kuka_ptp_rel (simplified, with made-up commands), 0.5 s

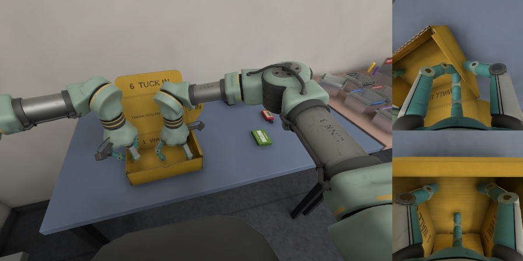R joints 95 13 -107 85 -109 88 69, 520 -29 18, 0 1 -100, -91 42 1, 83, tips 0 -50 147, 42 25 147, -43 24 147. L joints 93 31 -97 98 -117 97 132, 508 121 56, 1 -6 -100, -8 99 -6, 9, tips 0 20 142, 6 -6 140, -5 -6 140. Torso joints 260. Base. Camera 101 -16 521, 72 -14 -68, -19 -98 0

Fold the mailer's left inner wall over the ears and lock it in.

R: PTP_REL {A1 2.61, A2 -0.74, A3 1.01, A4 0.12, A5 1.45, A6 2.28, A7 -0.58}
R: GRIP(82.9)
R: SET_thumb({thumb_x 0.0, thumb_y 0.7, thumb_z -1.0})
R: SET_index({index_x 4.3, index_y -1.0, index_z -1.1})
R: SET_middle({middle_x 1.7, middle_y -1.2, middle_z -1.6})
L: PTP_REL {A1 -0.33, A2 0.51, A3 -0.31, A4 0.46, A5 -0.55, A6 -0.34, A7 0.17}
L: GRIP(0.0)
L: SET_middle({middle_x 1.0, middle_y 0.3, middle_z -0.6})
